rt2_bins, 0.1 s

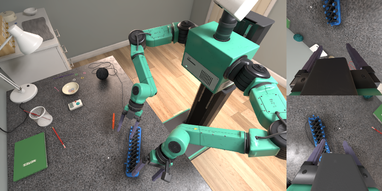R 555 20 121, 54 24 -80, 58 -80 15, 61. L 574 241 149, 54 -1 -84, -71 53 -46, 80. Camera 642 366 829, -31 -55 -78, -87 50 -1

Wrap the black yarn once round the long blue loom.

0 124 127 134 127 128 128 0 128 128 128 128 128 128 0
